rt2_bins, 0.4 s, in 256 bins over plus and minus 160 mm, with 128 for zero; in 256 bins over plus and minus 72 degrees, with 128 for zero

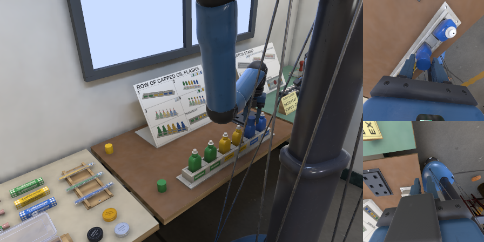R 300 -370 147, 0 0 -100, -92 -40 0, 19. L 310 -96 128, 0 0 -100, -65 -76 0, 43. Base. Camera -557 542 710, 82 -30 -49, -35 -94 -2

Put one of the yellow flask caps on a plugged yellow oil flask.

0 128 128 128 128 128 128 204 134 150 163 125 129 156 130 128 128 128
